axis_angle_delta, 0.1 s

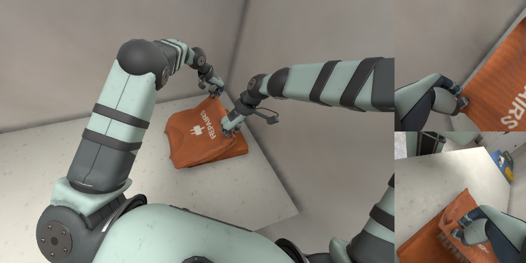R 431 -42 175, 14 -25 -96, -49 83 -28, 3, tips 14 34 104, 16 50 105, 4 49 105, -11 46 103. L 614 66 179, -3 7 -100, -50 86 7, 2, tips 15 -35 102, 16 -49 105, 4 -49 104, -11 -45 103. Base. Head 15 56. Camera 124 19 607, 54 14 -83, 26 -97 0

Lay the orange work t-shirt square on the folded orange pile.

right position: 1.0 -1.8 -1.9; rotation: -0.85 -0.52 0.00 1.5; gripper: 0.0; thumb: 0.3 2.7 -1.5; index: 0.1 -1.9 -0.9; middle: 0.0 -0.7 -0.3; ring: 0.0 -0.1 -0.1
left position: 1.0 -1.7 -2.0; rotation: -0.78 -0.63 0.00 1.1; gripper: 0.0; thumb: 0.2 -2.4 -1.3; index: 0.0 1.9 -0.8; middle: 0.0 0.8 -0.4; ring: 0.1 0.1 -0.1
base: 0.0 0.0 0.0
head: -0.1 0.0
